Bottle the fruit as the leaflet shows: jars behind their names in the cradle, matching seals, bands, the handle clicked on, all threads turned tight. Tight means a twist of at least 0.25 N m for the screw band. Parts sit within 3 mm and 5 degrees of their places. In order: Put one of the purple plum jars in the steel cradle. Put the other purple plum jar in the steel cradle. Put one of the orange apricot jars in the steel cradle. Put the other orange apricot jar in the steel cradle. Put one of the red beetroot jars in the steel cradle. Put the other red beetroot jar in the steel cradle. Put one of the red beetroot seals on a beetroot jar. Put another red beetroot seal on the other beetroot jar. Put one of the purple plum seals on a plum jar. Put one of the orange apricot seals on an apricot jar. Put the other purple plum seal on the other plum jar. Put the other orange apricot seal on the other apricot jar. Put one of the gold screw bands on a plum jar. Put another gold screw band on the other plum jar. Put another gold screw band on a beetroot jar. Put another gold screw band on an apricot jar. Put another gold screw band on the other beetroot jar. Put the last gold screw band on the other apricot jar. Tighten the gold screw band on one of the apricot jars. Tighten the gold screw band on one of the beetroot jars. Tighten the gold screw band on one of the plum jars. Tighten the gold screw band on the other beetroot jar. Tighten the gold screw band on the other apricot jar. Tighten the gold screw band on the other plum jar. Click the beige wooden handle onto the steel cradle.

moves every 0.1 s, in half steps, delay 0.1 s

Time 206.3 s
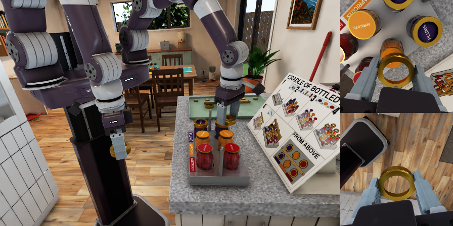C525 R464575354500600500530500405055e441453368 L548578395500600508580495560056e511469421

hold
hold
L496508502495500496500
L496518502489500492500
L496524502484500488500
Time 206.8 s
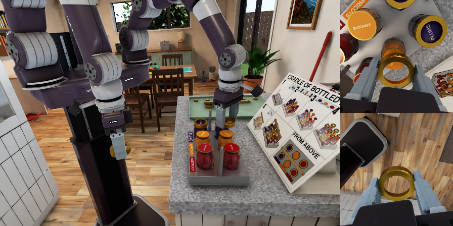C525 R463575354500600500530500405055e441453368 L547579395502600506580495559056e511470421

L495528504481500486500
L493526502481500486500
L495520504484500488500
L496516502
L497510500
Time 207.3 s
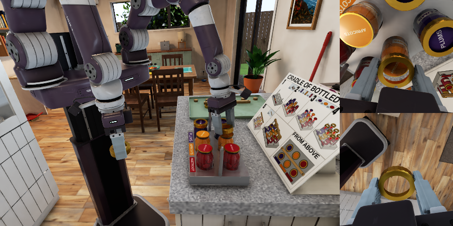C525 R463575354500600500530500405055e441453368 L546587395514599490580495560056e511470423

L500506497
L504502495
L504500495498500499500
L501498496500500500500
L500500497506500505500
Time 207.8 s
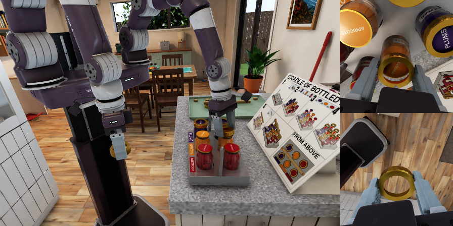C525 R464575354500600500530500405055e441453368 L547589394514599490580495560056e512472423

L500500500513500510500
L500502500516500512500
L500502500516500512500
L497504500516500512500
Re502500497 L496502502513500510500e503528490
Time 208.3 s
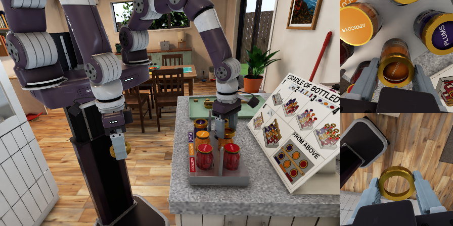C525 R464575354500600500530500405055e441453368 L547590394504600503580495559056e513476420

L498502503508500506500
L498502503
hold
hold
hold
L498504503501522498500
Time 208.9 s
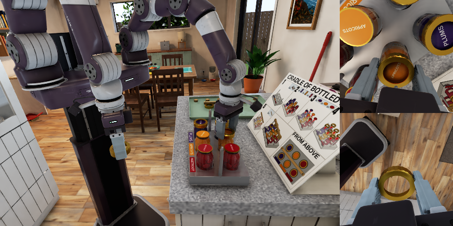C525 R463575354500600500530500405055e441453368 L547590394500600508580496559056e514479418

L496506502501548498500
L497506500501574498500
L499508502501594498500
L499508502500604500500
L497508500501606498500
